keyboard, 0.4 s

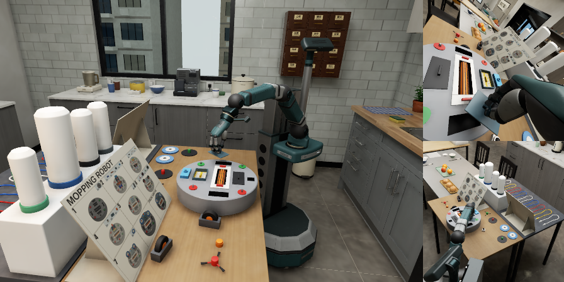R 41 487 1113, 0 100 0, -76 0 -65, 1, tips 15 38 124, 24 53 125, 6 54 125. Base. Camera 1495, 1 37 93, 100 -2 0

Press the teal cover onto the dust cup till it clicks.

> x1 B 132 -10 -9.5
